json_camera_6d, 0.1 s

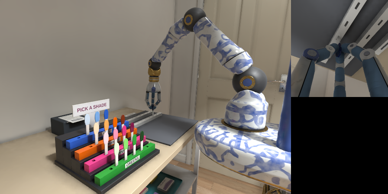R 43 56 1044, -4 98 18, -84 -13 53, 5, tips 0 -10 148, 9 6 148, -9 6 148. Base. Camera 325, 3 -98 -18
{"arm": {"position": [0.043, 0.056, 1.044], "rotation": [-0.541, 0.136, -0.830, -0.840, -0.130, 0.527], "gripper": 0.005, "thumb": [0.000, -0.010, 0.148], "index": [0.009, 0.006, 0.148], "middle": [-0.009, 0.006, 0.148]}, "base": [0.000, 0.000, 0.000]}

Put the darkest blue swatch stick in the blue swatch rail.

{"arm": {"position": [0.043, 0.053, 1.043], "rotation": [-0.541, 0.135, -0.830, -0.840, -0.130, 0.527], "gripper": 0.000, "thumb": [0.000, 0.004, 0.139], "index": [-0.007, -0.004, 0.135], "middle": [0.007, -0.005, 0.135]}, "base": [0.000, 0.000, 0.000]}
